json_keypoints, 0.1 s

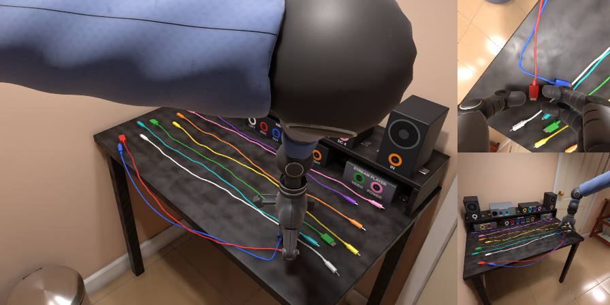R 186 -877 37, 0 -6 -100, 97 -25 1, 26, tips 0 -25 158, 15 23 160, -15 24 160. Base. Camera -411 -650 775, 80 -10 -60, -12 -99 1
{"arm": {"points": [186.1, -869.8, 156.5, 163.7, -871.1, 36.4, 208.2, -882.5, 37.0], "thumb": [0.0, -25.0, 158.3], "index": [15.2, 23.2, 160.3], "middle": [-15.2, 23.6, 159.9]}, "base": [0.0, 0.0, 0.000]}

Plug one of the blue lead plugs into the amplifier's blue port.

{"arm": {"points": [186.9, -867.9, 137.0, 167.0, -865.6, 16.5, 211.4, -876.6, 17.6], "thumb": [0.0, -25.4, 158.2], "index": [15.2, 23.8, 160.3], "middle": [-15.2, 24.2, 159.8]}}
